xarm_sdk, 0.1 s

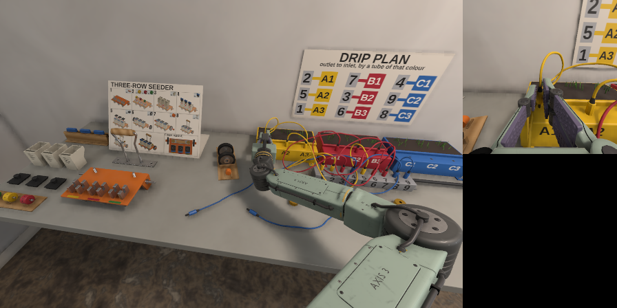R 941 -11 101, 100 0 -5, 0 -100 2, 11. Base. Head 9 38. Camera 241 14 549, 78 12 -62, 16 -99 0
arm.set_servo_cartesian([941.5, -10.9, 100.7, 152.6, -86.9, 27.5])
arm.set_gripper_position(79)
base.move(0.0, 0.0, 0.0)
head.move(9.1, 38.1)

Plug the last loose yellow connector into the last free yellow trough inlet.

arm.set_servo_cartesian([939.1, -15.3, 101.7, 152.7, -86.9, 27.4])
arm.set_gripper_position(2)
